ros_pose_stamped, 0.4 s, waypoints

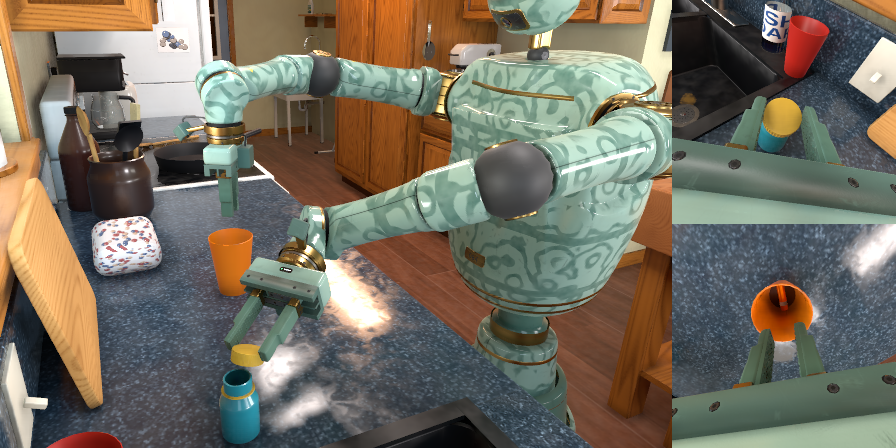R 602 -148 168, 0 -1 -100, -50 -87 1, 23. L 669 204 113, 71 59 -37, 64 -77 1, 39. Camera 806 744 489, -39 -84 -37, -91 42 1
right_pose: {position: {x: 0.6019, y: -0.1480, z: 0.1684}, orientation: {x: 0.966, y: -0.260, z: 0.001, w: 0.004}}
right_gripper: {position: 0.0234}
left_pose: {position: {x: 0.6688, y: 0.2036, z: 0.1125}, orientation: {x: -0.777, y: -0.285, z: -0.528, w: 0.189}}
left_gripper: {position: 0.0389}

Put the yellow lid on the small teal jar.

right_pose: {position: {x: 0.6017, y: -0.1479, z: 0.1685}, orientation: {x: 0.966, y: -0.260, z: 0.002, w: 0.003}}
left_pose: {position: {x: 0.6821, y: 0.2145, z: 0.1042}, orientation: {x: -0.750, y: -0.274, z: -0.567, w: 0.202}}
left_gripper: {position: 0.0002}
